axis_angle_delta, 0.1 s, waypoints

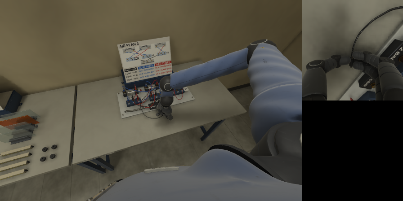R 569 -261 -7, 18 -9 -98, 89 43 13, 4, tips 0 -17 159, 15 8 160, -15 11 160. Base. Head -16 53. Camera 127 -28 830, 57 -17 -80, -28 -96 0

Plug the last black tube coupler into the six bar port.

position: 0.0 0.0 -0.1; rotation: -0.22 0.39 -0.90 0.8; gripper: 0.0; thumb: 0.0 0.5 -0.2; index: 0.0 -0.2 -0.2; middle: 0.0 -0.4 -0.1
base: 0.0 0.0 0.0
head: 0.9 0.0
